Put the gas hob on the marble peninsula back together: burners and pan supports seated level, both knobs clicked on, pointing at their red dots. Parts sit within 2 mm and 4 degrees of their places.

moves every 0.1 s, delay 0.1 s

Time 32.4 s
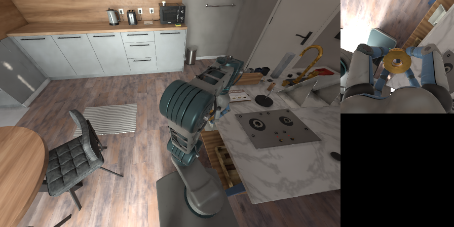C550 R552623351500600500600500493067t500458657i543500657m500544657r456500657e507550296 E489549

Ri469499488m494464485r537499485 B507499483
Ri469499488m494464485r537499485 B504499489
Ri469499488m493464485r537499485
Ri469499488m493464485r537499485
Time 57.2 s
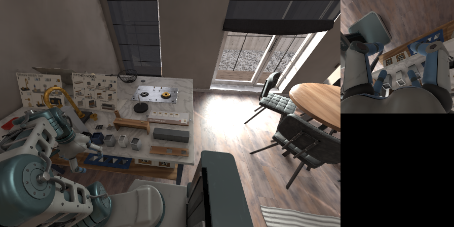C544 R398638317500600500481500598097t500442657i557500657m500558657r442500657e436552259 E417543

B567501499
B569501498
B570501498
B569501497
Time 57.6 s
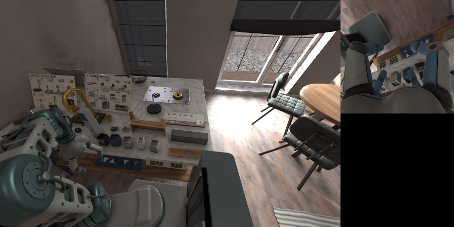C544 R398638317500600500481500598097t500442657i557500657m500558657r442500657e436552259 E417543

B568501496
B567501496
B564501496
B561500496
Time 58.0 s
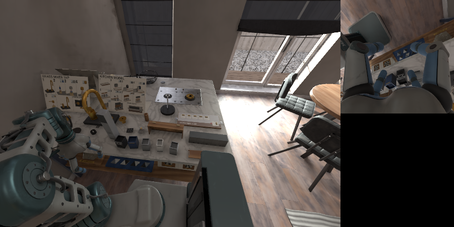C544 R398638317500600500481500598097t500442657i557500657m500558657r442500657e437553259 E417543

B557500496
B553500498
B548500499
B542500499
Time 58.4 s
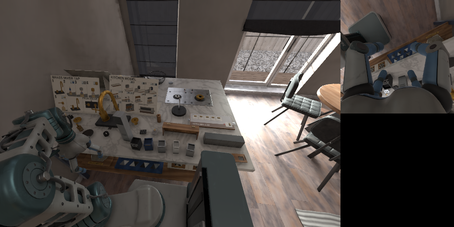C544 R398638317500600500481500598097t500442657i557500657m500558657r442500657e437552259 E417543

B535500499
B529500499
B522500499
B515500500
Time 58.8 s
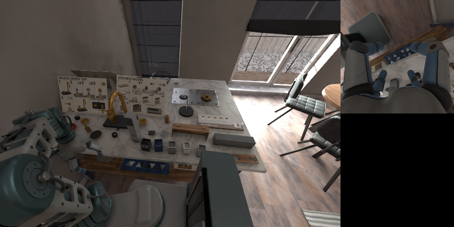C544 R398638317500600500481500598097t500442657i557500657m500558657r442500657e437552259 E417543

B508500500
hold
hold
hold
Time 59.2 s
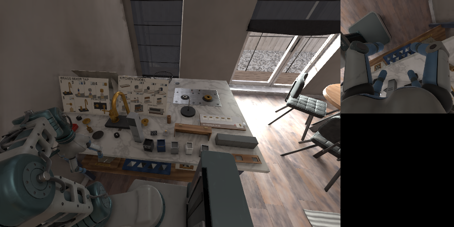C544 R398638317500600500481500598097t500442657i557500657m500558657r442500657e436552259 E417543

hold
R498501505
R495502511
R489505521
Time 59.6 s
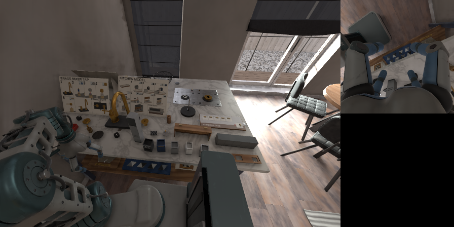C544 R397638318500600500481500598097t500442657i557500657m500558657r442500657e436552260 E417543

R485507531
R480509542
R477511549500500500500
R475512552
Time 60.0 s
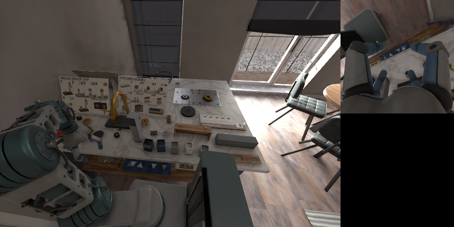C544 R390641333500600500481500598097t500442657i557500657m500558657r442500657e429552274 E417543

R474512554
R474512554
R475512554
R476511551
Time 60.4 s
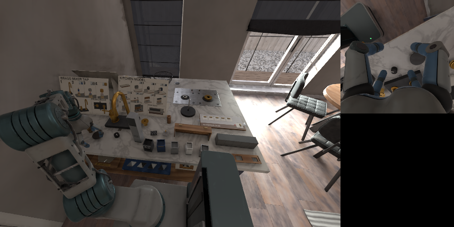C544 R377647359501600499481501598097t500442657i557500657m500558657r442500657e415559303 E417543

R478510546
R482510539
R485510531
R490514520
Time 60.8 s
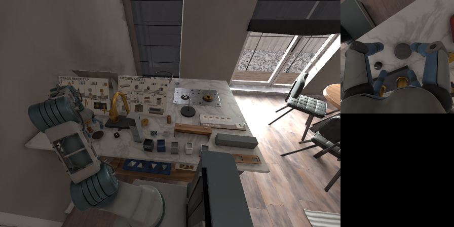C544 R370651375501600499481501598097t500442657i557500657m500558657r442500657e409566316 E417543

R495518511
R498515504
R499510501
hold
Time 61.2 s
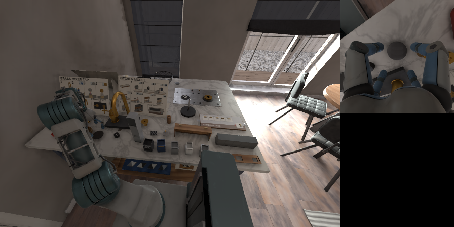C544 R368658379500600500481500598097t500442657i557500657m500558657r442500657e407571322 E417543

hold
hold
hold
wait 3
R500505500
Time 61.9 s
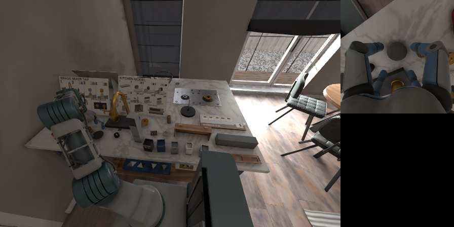C544 R367658379500600500481500598097t500442657i557500657m500558657r442500657e407571322 E417543

R500512500
R500521499
R500527499
R501527499
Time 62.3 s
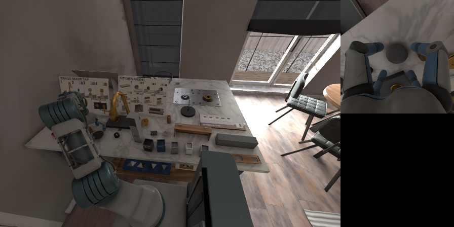C544 R367667379500600500481500598097t500442657i557500657m500558657r442500657e405573324 E417543

R500523500
R500516500
R500509499
R500504500
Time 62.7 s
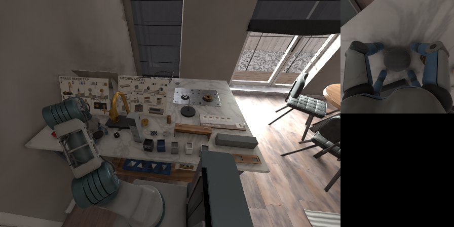C544 R368674379500600500481500598096t500442657i557500657m500557657r442500657e404576326 E417543

hold
Ri501500501
Rt500500501r499500501
Rt500506501i494500501m500494501r506500501
Rt500512500i488500500m500488500r512500500
Rm500488500
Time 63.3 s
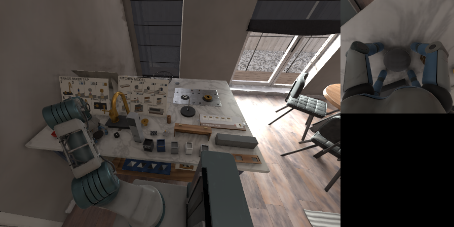C544 R367673379500600500481500598089t500446658i555500658m500554658r444500658e404576326 E417543

Rt500512500i488500500m500488500r512500500
Rt500512500i488500500m500488500r512500500
Rt500512500i488500500m500488500r512500500
Rt500499500i487500500m500500499r512500500
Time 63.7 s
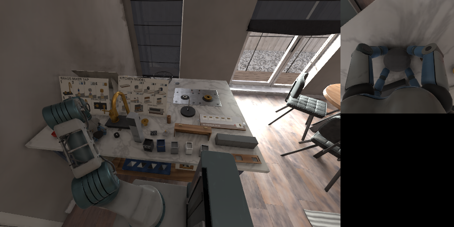C544 R367673379500600500481500598070t500456658i545500658m500545658r455500658e404576326 E417543

Rt500503499i496500499m500495499r504500499
R500505500t500507498i490500497m500489497r510500497
Rt500513497i484500495m500482496r516500495
Rt500512497i483500495m500482495r518500495
Rr517500495
hold
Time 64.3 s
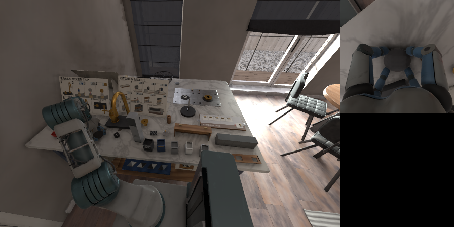C544 R367673379500600500481500598068t500457658i543500658m500544658r456500658e404576326 E417543

hold
R500499500
R500491500
R500477500
R501463498
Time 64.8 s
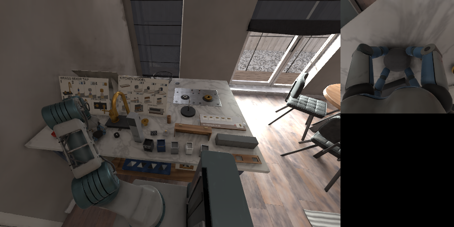C544 R368671379500600500481500598068t500457658i543500658m500544657r456500657e405575325 E417543

R503454493
R506451487
R511458476
R516469465
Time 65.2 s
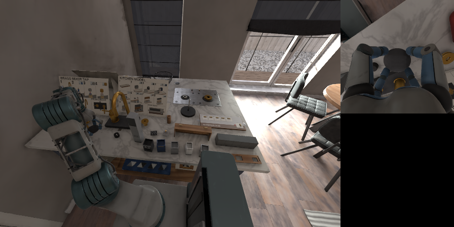C544 R370650373500600500481500598068t500457658i543500658m500544657r456500657e410565315 E417543

R522482455
R525491448
R527497445
R527499444
